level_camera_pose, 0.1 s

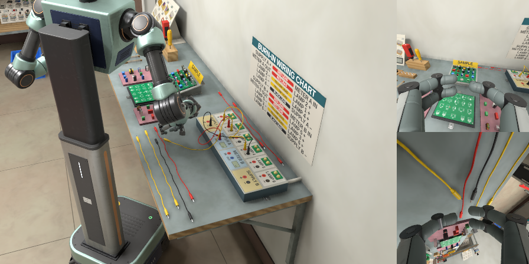R -148 1134 1566, -49 81 34, -81 -28 -51, 18, tips 0 -18 130, 12 17 131, -12 17 130. L -386 872 1936, 83 33 46, 48 1 -88, 18, tips 0 18 130, 12 -17 130, -12 -17 130. Base. Camera 1197, 0 59 81, 100 0 0
R463783642451581534419472449018t500500500i500500500m500500500 L404718734583533546548501412018t500500500i500500500m500500500 B500500500

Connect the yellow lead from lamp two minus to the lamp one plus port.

R462783642451581533419472449018m500499500 L403718735583533546548500412019t500501499 B499494508
